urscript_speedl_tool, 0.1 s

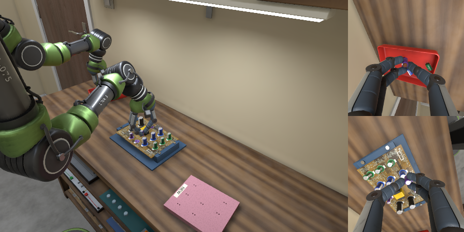R -112 527 688, -6 100 -4, -91 -7 -41, 3, tips 0 -10 145, 12 10 146, -12 9 146. L -342 535 1085, 20 95 24, -83 30 -48, 2, tips 0 10 145, 12 -13 147, -12 -4 145. Base. Camera 1415, 0 56 83, 100 -1 0

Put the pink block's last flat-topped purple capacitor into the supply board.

speedl(in_tool([-0.068, 0.010, 0.093, -0.01, 0.00, -0.38]), a=5) # right
rq_move(255) # right
set_thumb([0.000, 0.000, 0.000]) # right
set_index([0.000, 0.000, 0.000]) # right
set_middle([0.000, 0.000, 0.000]) # right
speedl(in_tool([-0.032, 0.018, 0.057, -0.04, 0.00, -0.38]), a=5) # left
rq_move(255) # left
set_thumb([0.000, 0.000, 0.000]) # left
set_index([0.000, 0.000, 0.000]) # left
set_middle([0.000, 0.000, 0.000]) # left
set_base([0.000, 0.000, 0.00])
